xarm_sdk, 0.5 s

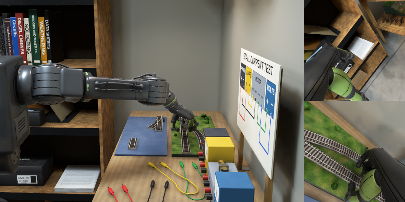R 450 -669 39, 2 0 -100, -12 -99 -1, 23, tips 17 20 107, 16 74 108, 7 43 68, -10 40 60, -22 40 53. L 453 28 109, -1 1 -100, -87 49 1, 96, tips 15 12 123, 21 -106 124, 4 -106 125, -12 -107 122, -28 -104 102. Base. Camera -907 -428 509, 97 -8 -24, -8 -100 0
right.set_servo_cartesian([449.8, -669.3, 38.7, -179.6, -1.1, -7.0])
right.set_gripper_position(208)
right.move_thumb(16.6, 20.3, 106.8)
right.move_index(16.2, 74.4, 108.2)
right.move_middle(6.6, 43.1, 68.0)
right.move_ring(-10.3, 40.0, 59.9)
right.move_little(-22.1, 39.9, 53.4)
left.set_servo_cartesian([452.6, 28.4, 109.3, 179.6, 0.1, -119.5])
left.set_gripper_position(850)
left.move_thumb(15.1, 12.0, 123.1)
left.move_index(21.1, -105.7, 124.2)
left.move_middle(4.0, -106.2, 125.3)
left.move_ring(-12.5, -106.9, 121.6)
left.move_little(-28.1, -104.4, 102.2)
base.move(0.0, 0.0, 0.0)

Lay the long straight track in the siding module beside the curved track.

right.set_servo_cartesian([382.1, -611.0, 90.5, -179.5, -1.0, -7.1])
right.set_gripper_position(202)
right.move_thumb(16.5, 19.7, 107.2)
right.move_index(16.3, 73.2, 107.2)
right.move_middle(6.6, 43.5, 74.3)
right.move_ring(-10.3, 40.0, 64.6)
right.move_little(-21.0, 39.4, 59.3)
left.set_servo_cartesian([452.2, 28.4, 109.5, 179.6, 0.1, -119.5])
left.move_thumb(15.0, 11.9, 123.1)
left.move_index(21.1, -105.6, 124.2)
left.move_ring(-12.6, -106.9, 121.5)
left.move_little(-28.2, -104.4, 102.2)
